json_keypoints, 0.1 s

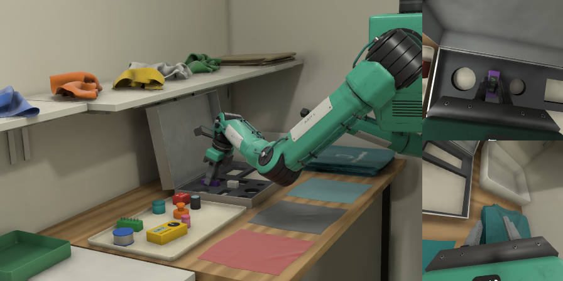R 409 -345 106, 59 -55 -59, 1 -73 69, 49. L 679 -75 35, 37 -4 -93, -14 -99 -1, 23. Base. Camera -29 1687 585, 36 -91 -21, -93 -36 -4
{"right": {"points": [338.7, -278.2, 177.0, 408.9, -319.6, 82.5, 409.3, -369.7, 129.7]}, "left": {"points": [634.9, -69.9, 146.6, 676.4, -96.4, 35.0, 682.3, -53.8, 35.4]}, "base": [0.0, 0.0, 0.000]}

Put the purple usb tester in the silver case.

{"right": {"points": [338.6, -278.1, 177.0, 408.9, -319.5, 82.5, 409.3, -369.6, 129.7]}, "left": {"points": [634.5, -69.3, 143.5, 676.3, -93.5, 31.9, 681.6, -55.4, 32.3]}}
